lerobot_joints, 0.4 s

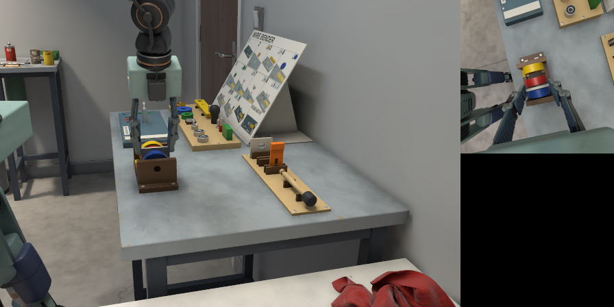R joints 24 20 28 129 12 36 70, 375 85 89, -6 28 -96, 98 21 0, 55. Torso joints 429. Base. Camera 470 -800 392, 7 94 -35, 100 -6 2
{"j1.pos": 24.2, "j2.pos": 20.4, "j3.pos": 28.0, "j4.pos": 129.4, "j5.pos": 12.4, "j6.pos": 35.9, "j7.pos": 70.4, "grip.pos": 40, "t1.pos": 428.6, "forward.pos": 0.0, "left.pos": 0.0, "turn_left.pos": 0.0}

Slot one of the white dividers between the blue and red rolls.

{"j1.pos": 24.4, "j2.pos": 20.6, "j3.pos": 27.7, "j4.pos": 129.3, "j5.pos": 12.3, "j6.pos": 35.8, "j7.pos": 70.0, "grip.pos": 34, "t1.pos": 428.6, "forward.pos": 0.0, "left.pos": 0.0, "turn_left.pos": 0.0}
